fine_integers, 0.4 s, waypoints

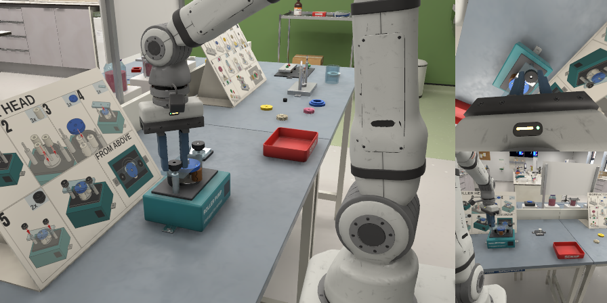R 434 -59 131, 0 0 -100, 80 60 0, 27. Camera 103 647 484, 28 -88 -39, -95 -30 -1
43439,-5860,13085,13985,28125,-18,2659

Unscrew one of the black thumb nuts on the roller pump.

43440,-5949,13068,5854,30854,-142,45
